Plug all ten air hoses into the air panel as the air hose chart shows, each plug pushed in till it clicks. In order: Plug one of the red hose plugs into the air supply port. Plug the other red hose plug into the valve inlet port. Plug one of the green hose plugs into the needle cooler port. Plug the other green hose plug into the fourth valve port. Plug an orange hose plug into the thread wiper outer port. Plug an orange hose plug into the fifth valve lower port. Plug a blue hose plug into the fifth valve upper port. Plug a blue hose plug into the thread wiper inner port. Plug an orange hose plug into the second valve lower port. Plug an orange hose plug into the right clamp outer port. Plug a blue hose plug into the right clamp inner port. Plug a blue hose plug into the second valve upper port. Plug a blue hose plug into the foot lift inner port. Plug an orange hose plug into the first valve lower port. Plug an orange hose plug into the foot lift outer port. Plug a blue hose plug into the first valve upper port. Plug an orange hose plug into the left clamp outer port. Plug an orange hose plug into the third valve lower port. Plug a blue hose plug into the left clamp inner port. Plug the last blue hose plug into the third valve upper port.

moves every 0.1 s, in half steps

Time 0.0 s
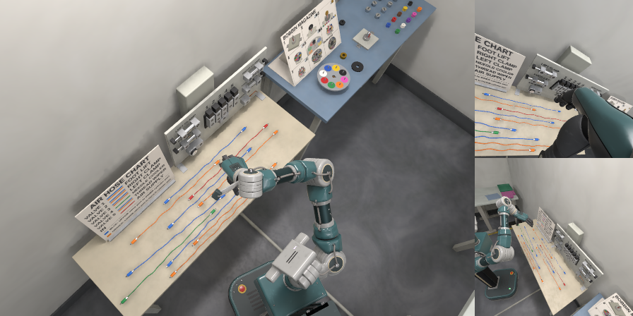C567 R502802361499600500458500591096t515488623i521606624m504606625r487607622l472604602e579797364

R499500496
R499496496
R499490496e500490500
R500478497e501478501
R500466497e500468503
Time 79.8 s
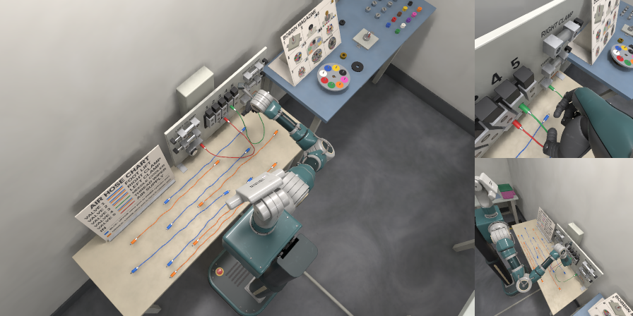C567 R523861462457589486541534585009t517530607i518565608m506544574r490540565l478539559e596840402

R560484472495438485500
R569508485497438486500
R575534498500438486500
R578558511504440486500
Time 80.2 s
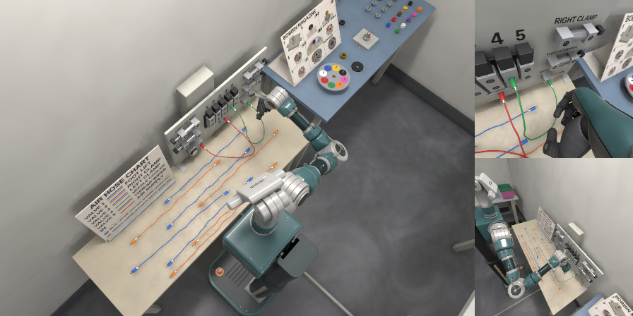C567 R538864459476592469505533594009t517530607i518565608m506544574r490540566l478539559e607834397

R580574523511440486500
R582586531516442486500
R583594534520444484500
R581598530526448481500e521504466
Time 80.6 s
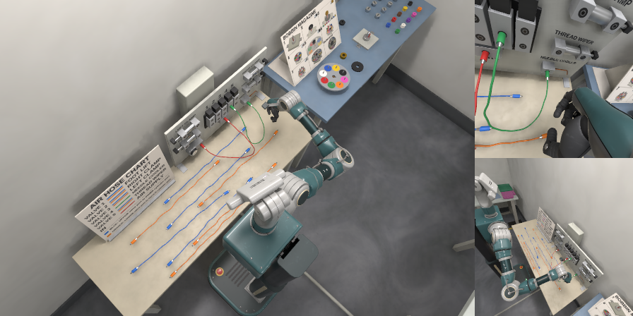C567 R556882466498597474470524592009t517530607i518565608m506544574r490540566l478539559e612835390

R575600524532450480500
R557600510538454477500
R534598495540460474500
R503588476543464470500
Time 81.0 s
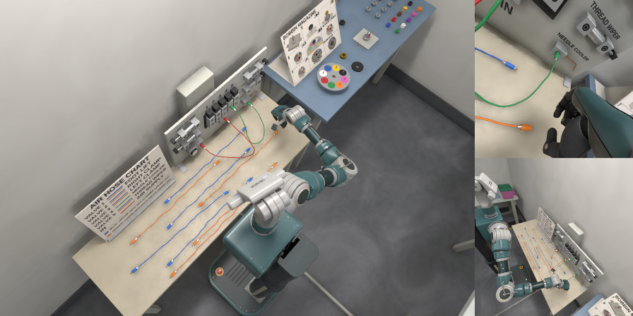C567 R568902469519598501445509583009t517530607i518565608m506544574r490540566l478539559e615838381

R482576465544468468500
R468558461545472467500
R466542464542478467500
R472524473532484475500
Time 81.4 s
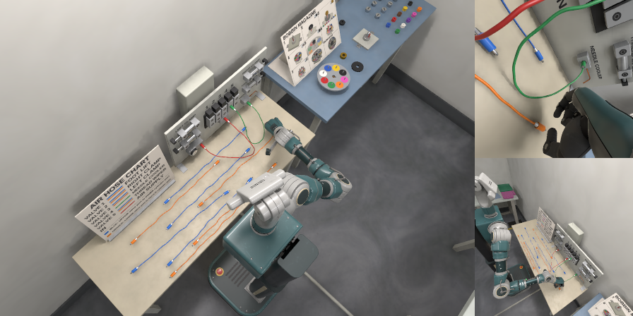C567 R563913463536587534431500572009t517530607i518565608m506544574r490540566l478539559e612849368

R482514484521490482500
R493506493511496490500
hold
hold
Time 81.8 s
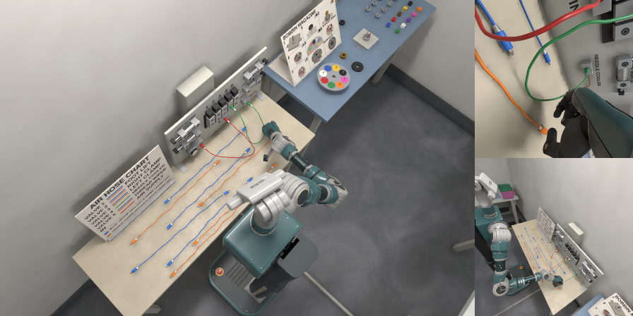C567 R561914462540582541429500570009t517530607i518565608m506544574r490540566l478539559e609854363

hold
R508512505507490493500
R518524513515482488500
R525530516520478484500
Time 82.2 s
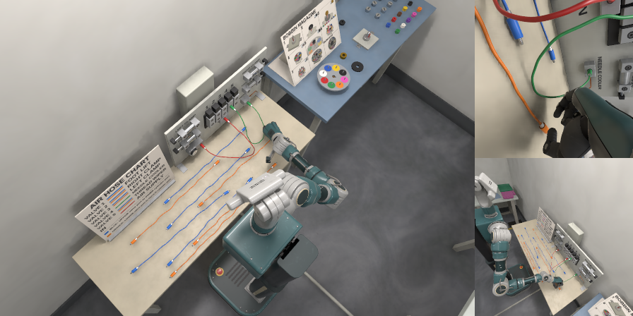C567 R564917464540577549423499564009t517530607i518565608m506544574r490540566l478539559e609854363

R523528517519480486500
R515530510511486490500
R505528503505494496500
R500518500
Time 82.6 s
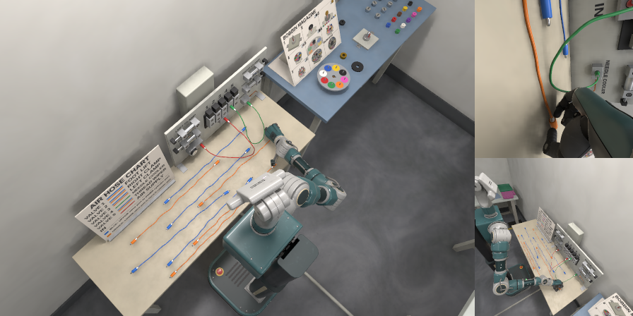C567 R567923467540571558418500557009t517530606i518564608m506544574r490540566l478539559e608856361

hold
Rt501500500
hold
Rt501503500i500498500
R500502500t501505500i500495500
R502502501
